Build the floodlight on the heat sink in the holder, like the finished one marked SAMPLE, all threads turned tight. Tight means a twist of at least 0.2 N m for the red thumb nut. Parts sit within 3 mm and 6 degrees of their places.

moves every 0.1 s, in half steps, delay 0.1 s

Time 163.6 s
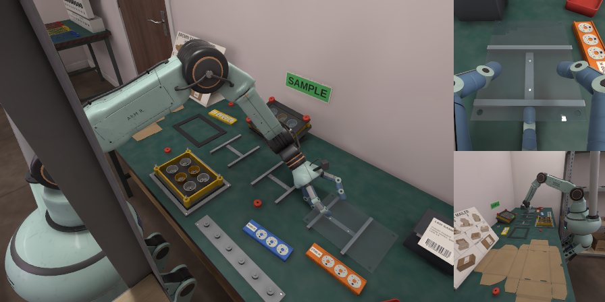C540 R569661372556555437417542463077t500454646i540523646m459524647e482560396

Rm501499500
hold
hold
R499502503497500497500
R498502505496500495500t500505500i494497500m506497499
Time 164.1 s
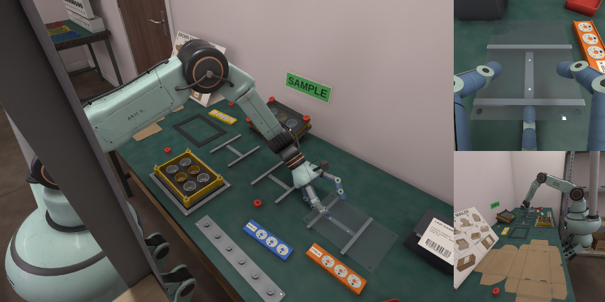C540 R569661373556555437417542463076t500454646i540523646m460523647e482560396

R498502505496500495500t500514498i483490497m517491496
R497500503495500498500t500518496i478487494m520488494
R497498503495500498500i482489494m519488494
R500498500496500495500t500496502i506504502m499500502
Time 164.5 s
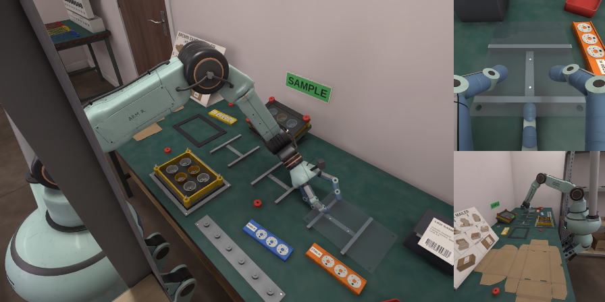C540 R568662374557551436418543462052t500466645i527515644m468519645e482561397

R498498501496500495500m490506505
R496498501497500497500t500494504i511507505m487507506
R497500503497500497500t500499501m493504503
R499500503495500498500m498501501
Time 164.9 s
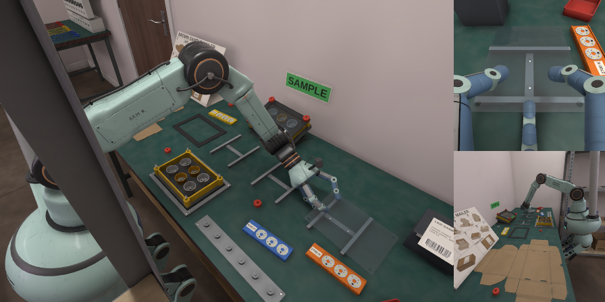C540 R568661374558548435419544460056t500463647i531518646m469517647e482562398

R499502503495500498500t500503499i495497499m505497499
R499502503497500497500t500507498i490494497m511494496
R499500503496500495500t500513496i483490494m519490493
R498498501496500495500t500513496i483490493m518490492
